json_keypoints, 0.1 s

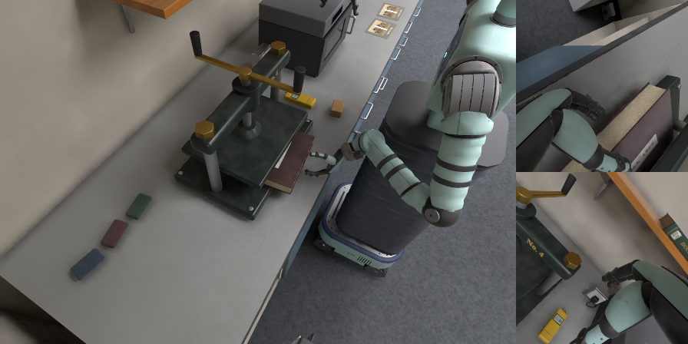R 397 79 459, 0 0 -100, 100 0 0, 81, tips 13 -10 103, 18 89 104, 3 90 105. L 312 335 71, 90 44 6, 7 -27 96, 64, tips 13 -1 105, 18 -78 106, 3 -78 105. Camera 173 946 894, 28 -49 -82, -87 -49 0
{"right": {"points": [397.1, 79.4, 579.4, 347.1, 79.3, 459.3, 447.7, 79.4, 459.5], "thumb": [12.6, -10.3, 103.3], "index": [17.8, 89.0, 104.3], "middle": [3.4, 89.6, 105.3]}, "left": {"points": [204.3, 282.5, 63.9, 315.0, 323.7, 111.1, 309.0, 346.3, 30.0], "thumb": [12.5, -1.0, 104.7], "index": [17.6, -78.1, 105.6], "middle": [3.1, -78.0, 105.4]}}

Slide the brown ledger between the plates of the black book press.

{"right": {"points": [397.5, 79.7, 579.3, 347.4, 79.5, 459.2, 448.0, 79.6, 459.4]}, "left": {"points": [192.1, 298.0, 65.5, 309.9, 317.8, 112.1, 298.6, 362.3, 34.5], "thumb": [12.5, 2.5, 104.7], "index": [17.6, -80.7, 105.6], "middle": [3.1, -80.6, 105.4]}}
